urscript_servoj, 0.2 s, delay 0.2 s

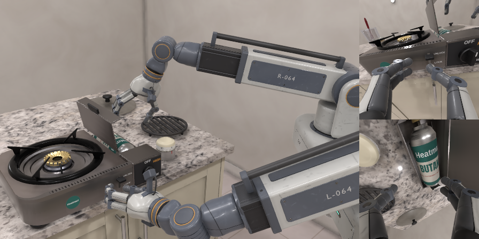R joints 4 98 90 -2 -72 -31, 660 -221 1053, 43 -7 -90, 81 47 35, 89, tips 0 -54 145, 12 52 147, -12 52 147. L joints 7 66 20 97 -48 -37, 631 64 976, 74 -65 -19, -67 -70 -25, 27, tips 0 23 146, 12 -21 146, -12 -22 147. Torso joints 690. Camera 440 711 1457, 7 -91 -40, -100 -8 2
servoj([0.0684, 1.7176, 0.090, -0.0400, -1.2651, -0.5454]) # right
rq_move(74) # right
set_thumb([0.000, -0.054, 0.145]) # right
set_index([0.012, 0.052, 0.147]) # right
set_middle([-0.012, 0.052, 0.147]) # right
servoj([0.1303, 1.1584, 0.020, 1.6901, -0.8403, -0.6424]) # left
rq_move(200) # left
set_thumb([0.000, 0.023, 0.146]) # left
set_index([0.012, -0.021, 0.146]) # left
set_middle([-0.012, -0.022, 0.147]) # left
set_torso([0.690])

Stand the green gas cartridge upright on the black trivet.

servoj([-0.0122, 1.6609, 0.101, -0.1512, -1.1936, -0.6916]) # right
rq_move(75) # right
set_index([0.012, 0.053, 0.147]) # right
set_middle([-0.012, 0.053, 0.147]) # right
servoj([0.3021, 1.3293, 0.011, 1.2825, -1.0923, -0.2314]) # left
rq_move(134) # left
set_thumb([0.000, 0.038, 0.146]) # left
set_index([0.012, -0.038, 0.146]) # left
set_middle([-0.012, -0.038, 0.147]) # left
